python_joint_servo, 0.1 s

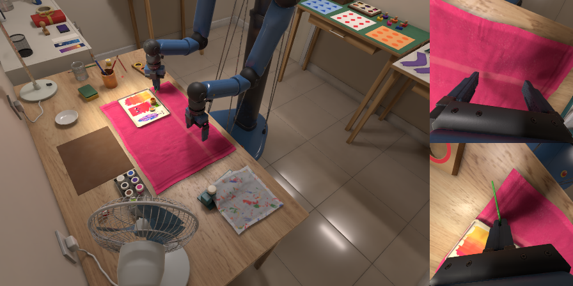R joints -4 7 104 1 -110 -39, 474 -185 788, 2 2 -100, -69 73 0, 4. L joints -2 17 93 0 -110 2, 531 201 802, 0 0 -100, 0 100 0, 94. Torso joints 625. Base. Camera 1043 797 1656, -47 -44 -76, -73 69 5
right.servo_j([-0.068, 0.123, 1.812, 0.017, -1.916, -0.684])
right.gripper.move(0.004)
left.servo_j([-0.032, 0.292, 1.625, 0.000, -1.918, 0.032])
left.gripper.move(0.094)
torso.move(0.625)
base.move(0.000, 0.000, 0.000)

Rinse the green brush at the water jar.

right.servo_j([-0.046, 0.134, 1.867, 0.039, -1.966, -0.697])
right.gripper.move(0.000)
left.servo_j([-0.032, 0.293, 1.624, 0.000, -1.917, 0.032])
